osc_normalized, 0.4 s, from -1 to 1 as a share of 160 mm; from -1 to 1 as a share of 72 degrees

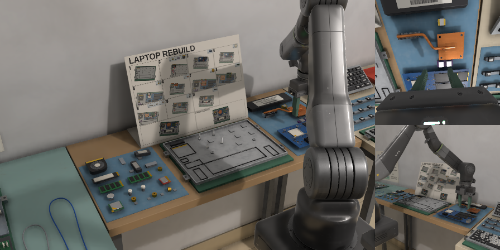R 523 -312 57, 0 1 -100, 1 -100 -1, 50. Base. Camera -507 653 835, 76 -38 -52, -45 -89 -1

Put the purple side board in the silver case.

[0.023, -0.118, -0.087, 0.000, 0.000, 0.000, 0.09, 0.000, 0.000, 0.000]
